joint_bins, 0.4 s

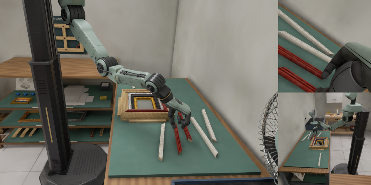R joints 50 47 50 26 -68 -44, 641 -511 85, 3 -1 -100, 99 -17 3, 12, tips 19 35 148, 21 78 150, 8 53 90, -13 48 80. Torso joints 682. Base. Camera 345 -1307 614, 11 91 -40, 99 -10 4

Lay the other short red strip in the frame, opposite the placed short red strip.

131 135 97 136 148 113 26 128 128 128 128 128 128 128 128 128 128 128 128 128 128 128 128
